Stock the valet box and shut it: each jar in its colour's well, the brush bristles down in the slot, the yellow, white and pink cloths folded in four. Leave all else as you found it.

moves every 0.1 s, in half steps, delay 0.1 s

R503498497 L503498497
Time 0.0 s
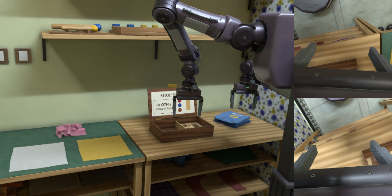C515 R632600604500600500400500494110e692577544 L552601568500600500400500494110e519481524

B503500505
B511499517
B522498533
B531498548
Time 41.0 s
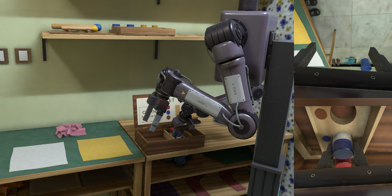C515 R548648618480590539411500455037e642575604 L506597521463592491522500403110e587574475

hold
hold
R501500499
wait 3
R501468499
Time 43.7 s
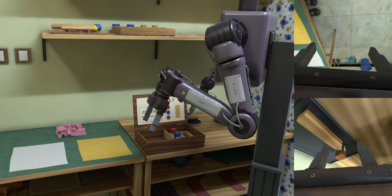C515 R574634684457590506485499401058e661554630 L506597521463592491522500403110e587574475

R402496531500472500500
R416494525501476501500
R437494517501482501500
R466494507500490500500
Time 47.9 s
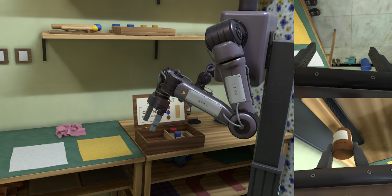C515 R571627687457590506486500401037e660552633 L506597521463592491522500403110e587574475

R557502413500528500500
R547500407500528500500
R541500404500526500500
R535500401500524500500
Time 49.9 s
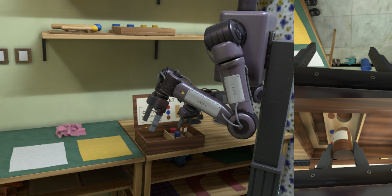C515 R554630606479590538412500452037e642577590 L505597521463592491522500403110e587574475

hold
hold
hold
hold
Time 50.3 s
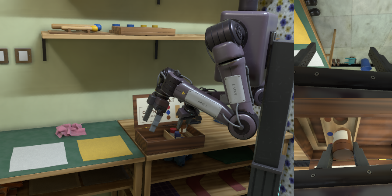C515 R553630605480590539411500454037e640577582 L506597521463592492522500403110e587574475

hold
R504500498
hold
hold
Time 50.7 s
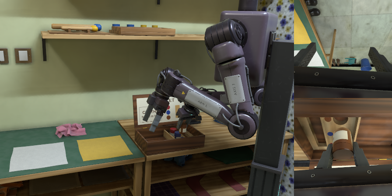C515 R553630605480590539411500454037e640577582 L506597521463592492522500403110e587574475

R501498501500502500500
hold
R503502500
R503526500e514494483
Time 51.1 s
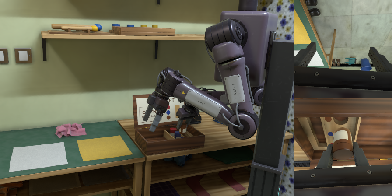C515 R553630605481590539411500455037e640577582 L506597521463592491522500403110e587574475

R503550503e521492475
R501558501e518494484
R503554500e514498494
R503548500499500501500
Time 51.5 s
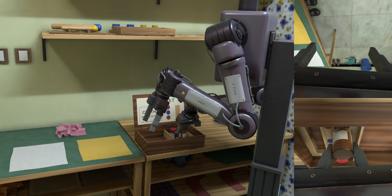C515 R553638605481590539411501455037e642576579 L506597521463592492522500403110e587574475

R503540500
R503524500
hold
hold
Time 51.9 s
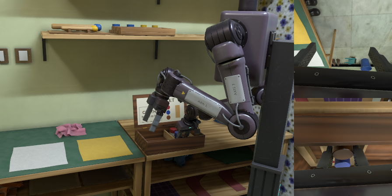C515 R553648605481590539411500455037e643576578 L506597521463592491522500403110e587574475

hold
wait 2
R500498503
hold
hold
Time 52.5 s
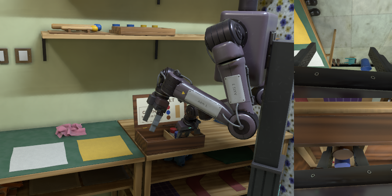C515 R553648605481590539411500455037e643576578 L506597521463592492522500403110e587574475

R501498501501500501511
hold
hold
hold
hold
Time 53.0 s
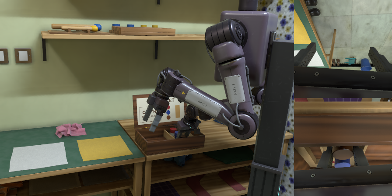C515 R553648605480590539411500455037e644576578 L506597521463592492522500403110e587574475

hold
R501500499
hold
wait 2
R503470500
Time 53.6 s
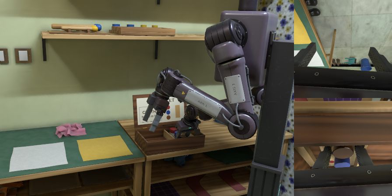C515 R553648606480590539411500455048e643576578 L506597521463592492522500403110e587574475

R503440503500498500512
R512432517499492499500
R525440535500484497500
R540464557498474496500
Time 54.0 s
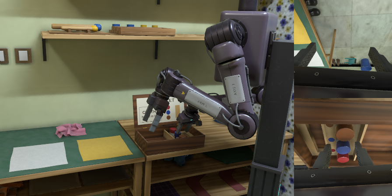C515 R555637608479590538413500451048e645575580 L506597521463592492522500403110e587574475

R546486571497466494500e582466515
R549494574498464496500e576462472
R547496569498466496500e549466439
R546496565498468496500
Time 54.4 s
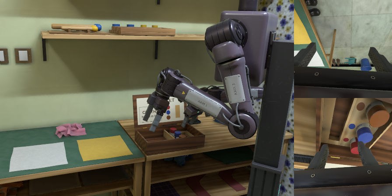C515 R563633621474591532425502434060e660569582 L506597521463592491522500403110e587574475

R546496565498466496500
R546498568498466496500
R546498568498466496500
R547500567498466496500
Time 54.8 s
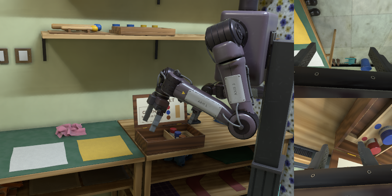C515 R574632638471593523447504416060e656568566 L506597521463592492522500403110e586574475

R546500571497462494500
R539498581498460493500
R529498588498460493500
R517498584497466494500e423524617
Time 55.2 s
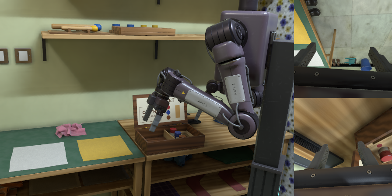C515 R582633652469594514469504405060e636576571 L506597521463592492522500403110e587574475

R508496579498470496500e389508591
R504496575500470494500e368492576
R497498579498464493500e399478589
R497498591498460493500e459476607
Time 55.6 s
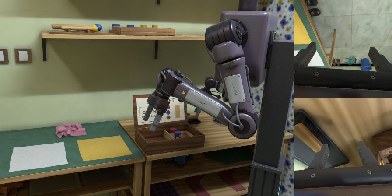C515 R584633673470595504497503400060e613578592 L506597521463592491522500403110e587574475

R501496600498458493500e503474613
R506498593498462493500e524470603
R506498575500470494500e531470587
R504496548501480496500
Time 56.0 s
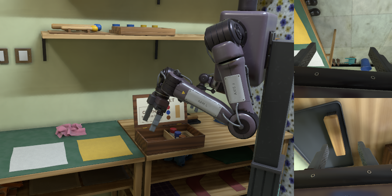C515 R583633693474596493526500404060e609572616 L506597521463592491522500403110e587574475

R502496518
R500496500501498499500
hold
hold
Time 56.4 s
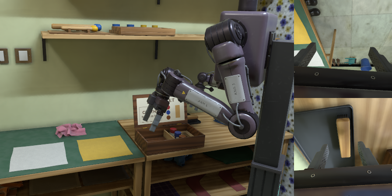C515 R584633698477597492533500405060e613569624 L506597521463592491522500403110e587574475

hold
hold
hold
hold
R484516488500500500485
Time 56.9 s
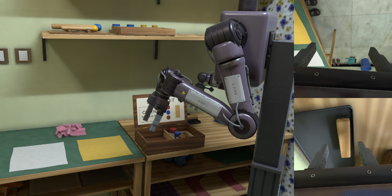C515 R584633698477597492533500405060e613569624 L506597521463592491522500403110e587574475

R471536481
R467550480501502501500
R470556485501502501487
R478554488
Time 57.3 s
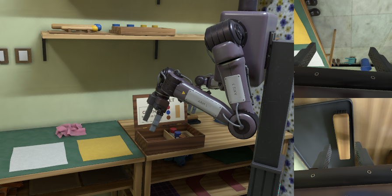C515 R579640695477597492532500405045e616570622 L506597521463592491522500403110e587574475

R487544493
R494524495
R500506497
hold
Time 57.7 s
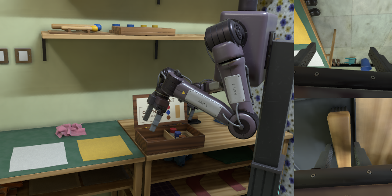C515 R575650694476597492532500405043e618570623 L506597521463592491522500403110e587574475

R501496496500500500483
R500496497
hold
hold
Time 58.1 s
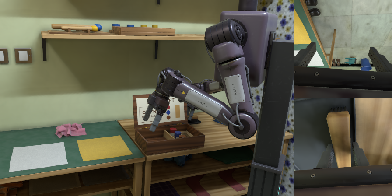C515 R575650694476597492532500405038e618570623 L506597521463592491522500403110e587574475

hold
hold
R501498499500500500495
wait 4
R501498496
R500498494
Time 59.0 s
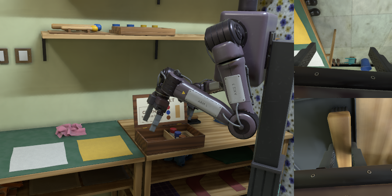C515 R575650694476597492532500405031e618570623 L506597521463592491522500403110e587574475

hold
hold
hold
hold
Re513490515
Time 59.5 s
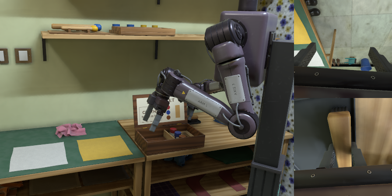C515 R575650694476597492532500405031e618570623 L506597521463592491522500403110e587574475

Re523484528
R501498499e526482530
Re524482530
Re522480529
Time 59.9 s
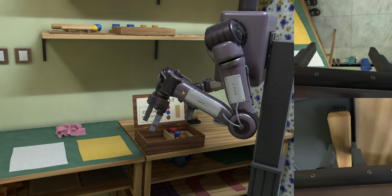C515 R575650694476597492532500405031e622568628 L506597521463592491522500403110e587574475

Re521480528
Re525472535
Re530464544
Re537452557
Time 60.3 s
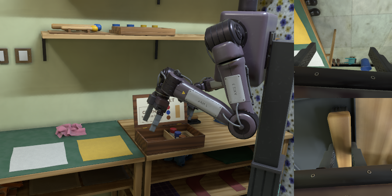C515 R574650694476597492532500405031e624566630 L506597521463592491522500403110e587574475

Re527462542
R503498497500500500500e514474526
Re515470531
Re511472527
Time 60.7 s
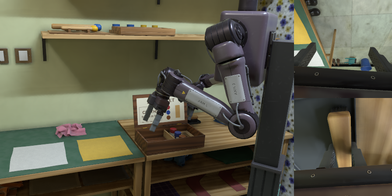C515 R575649694476597492532500405031e630559639 L506597521463592491522500403110e587574475

Re505476521
Re503476520
R501494499e505474521
R503468497e520472519
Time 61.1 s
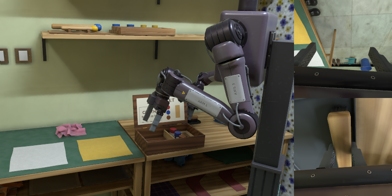C515 R575650694476597492532500405031e632553644 L506597521463592491522500403110e587574475

R501436496e533472515
R504412490
R509404481
R523428453
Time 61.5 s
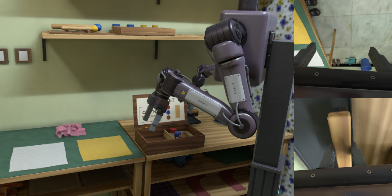C515 R575638693477597493532500405031e640547647 L506597521463592491522500403110e587574475

R534462420
R542486403
R544494398
R545498397e572482461
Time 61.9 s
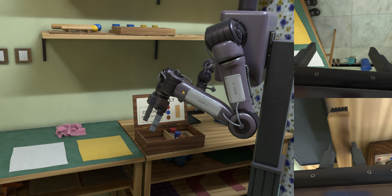C515 R583628676477597493532501405031e657541644 L506597521463592491522500403110e587574475

R545500397e568488454
R545500397e564494447
R542498400500502500500e559504435
R528500406500512500500e548512432
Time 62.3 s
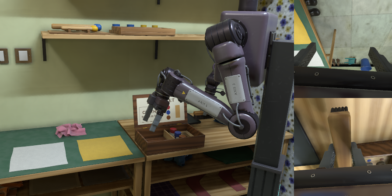C515 R592628654476597493532501405031e672538634 L506597521463592491522500403110e587574475

R512502415500524500500
R490502432500540500500
R469502451499556501500
R455502463499564501500
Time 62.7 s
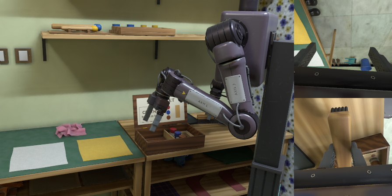C515 R593628638475597499508501400031e680541620 L506597521463592491522500403110e587574475

R450502469500566500500
R448502470500566500500
R450502472500566500500
R450502472500566500500
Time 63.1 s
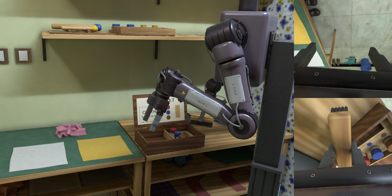C515 R583629632477597509465500407031e675553612 L506597521463592491522500403110e587574475

R450502472500566500500
R451502473500566500500
R454500473500564500500
R460500476500554503500
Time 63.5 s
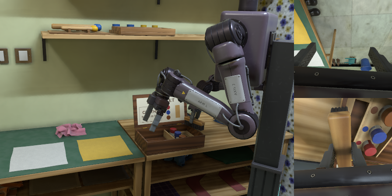C515 R571630626486597520420500441031e664566601 L506597521463592491522500403110e587574475

R471500481501542501500
R486500489500524500500
hold
hold
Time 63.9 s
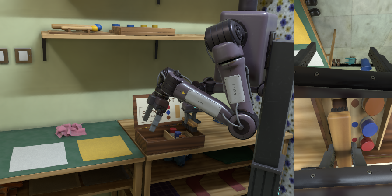C515 R565630623491597523407500464031e658569602 L506597521463592491522500403110e587574475

hold
hold
hold
R500500500
R501500501
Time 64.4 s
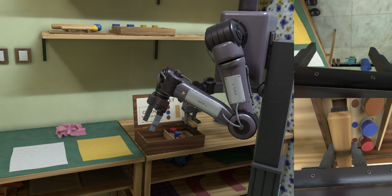C515 R565630623491597523407500463031e658569602 L506597521463592491522500403110e587574475

hold
hold
hold
R501526499
R501552499
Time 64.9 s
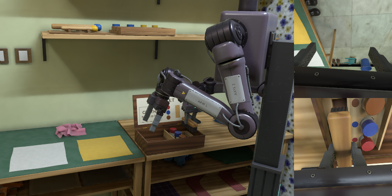C515 R565631623491597523407500463031e658569602 L506597521463592491522500403110e587574475

R501558501
R500554500
R501548499
R503538497
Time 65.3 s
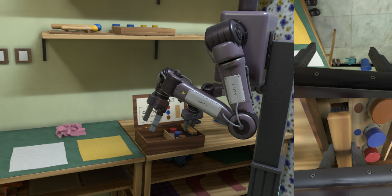C515 R565641623491597523407500463031e656567612 L506597521463592491522500403110e587574475

R503520497
R501506499
hold
R501498499
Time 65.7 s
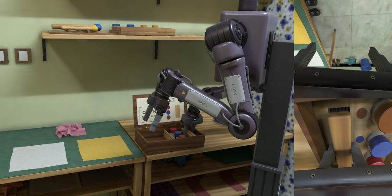C515 R565648623491597523407500463031e655566615 L506597521463592491522500403110e587574475

hold
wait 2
R501498496
hold
hold
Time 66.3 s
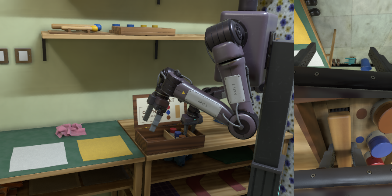C515 R565648623491597523407500463031e655567615 L506597521463592491522500403110e587574475

hold
R501498499500500500510
hold
R501498499
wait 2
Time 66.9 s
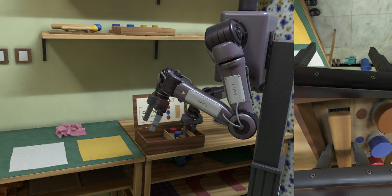C515 R565648623491597523407500463041e655567615 L506597521463592491522500403110e587574475

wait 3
R500468497
R503438500501500501479
R516424518506500503500
R531426537510500504500
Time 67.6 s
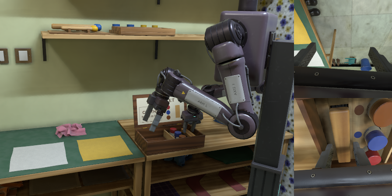C515 R565642623490597523407499463041e657567612 L506597521463592491522500403110e587574475

R535446547513500504500e539466517
R534470546513500504500e534460540
R521486528e521472531
R507496510e505492510
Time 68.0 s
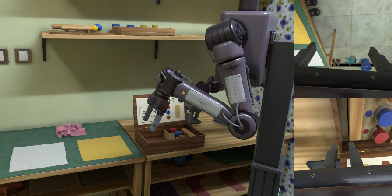C515 R571630631488595530407500463023e666560614 L506597521463592492522500403110e587574475

Re500498503
hold
hold
hold
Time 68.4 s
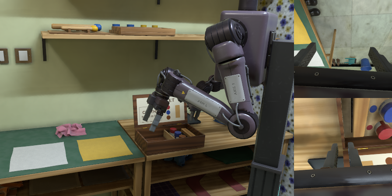C515 R573629633487594532407500463020e667559615 L506597521463592491522500403110e587574475

hold
hold
R500498497
R500508497
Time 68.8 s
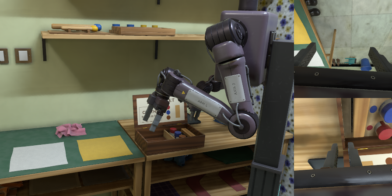C515 R573629633487594532407500463020e667559615 L506597521463592491522500403110e587574475

R500528497
R501544499
R501550501
R503548500
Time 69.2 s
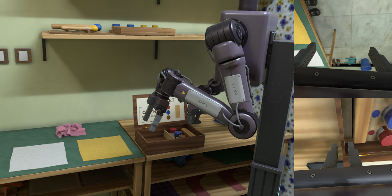C515 R573637633487594532407500463020e665557620 L506597521463592491522500403110e587574475

R501542499501500501500
R501528499
hold
hold
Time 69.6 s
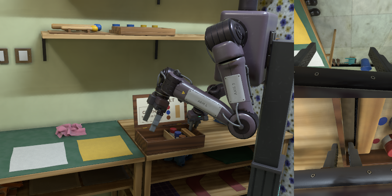C515 R573645634487594532407500463020e662556625 L506597521463592491522500403110e587574475

hold
R500498497500500500480
hold
R501500499
hold
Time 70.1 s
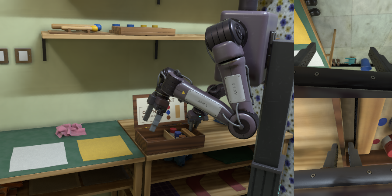C515 R573644634487594532407500463020e662557625 L506597521463592491522500403110e587574475

hold
hold
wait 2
R516498507
R533498520
